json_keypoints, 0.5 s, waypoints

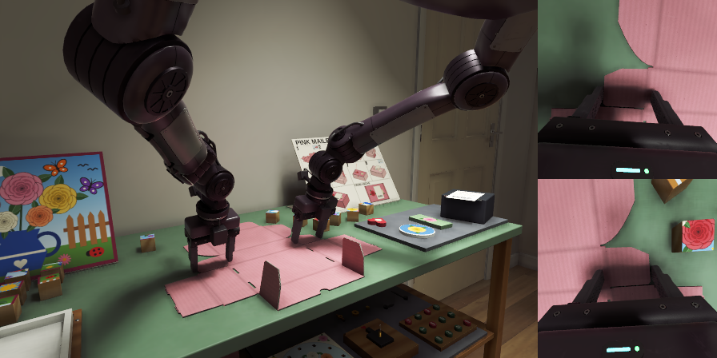R 577 -155 16, 31 4 -95, 1 -100 -4, 74. L 573 123 16, 31 -4 -95, 1 -100 4, 74. Base. Camera -93 346 323, 85 -49 -17, -50 -86 -3
{"right": {"points": [539.8, -160.3, 130.1, 576.6, -107.9, 18.1, 578.0, -202.3, 14.3]}, "left": {"points": [536.3, 127.1, 130.3, 573.9, 75.7, 18.2, 572.6, 170.1, 14.2]}, "base": [0.0, 0.0, 0.000]}

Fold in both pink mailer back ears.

{"right": {"points": [539.9, -154.0, 128.6, 576.4, -102.9, 16.1, 577.7, -196.4, 13.0]}, "left": {"points": [536.7, 119.5, 129.5, 574.8, 69.9, 16.9, 573.2, 163.7, 14.1]}, "base": [0.0, -0.1, 0.000]}
